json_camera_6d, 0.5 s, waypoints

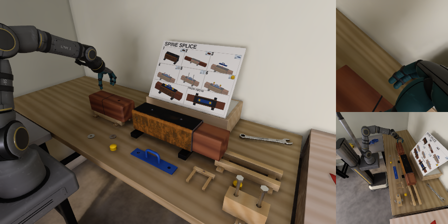R -309 -136 978, -12 82 56, 54 -42 73, 55, tips 13 6 105, 17 73 105, 4 73 105. Base. Camera 1348, -2 -88 -48
{"arm": {"position": [-0.309, -0.136, 0.978], "rotation": [-0.836, -0.385, 0.391, 0.537, -0.422, 0.731], "gripper": 0.055, "thumb": [0.013, 0.006, 0.105], "index": [0.017, 0.073, 0.105], "middle": [0.004, 0.073, 0.105]}, "base": [0.000, 0.000, 0.000]}

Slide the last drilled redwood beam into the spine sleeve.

{"arm": {"position": [-0.419, -0.171, 1.046], "rotation": [-0.801, 0.131, 0.584, 0.485, -0.429, 0.762], "gripper": 0.056, "thumb": [0.013, 0.005, 0.105], "index": [0.017, 0.073, 0.105], "middle": [0.003, 0.073, 0.105]}, "base": [0.000, 0.000, 0.000]}
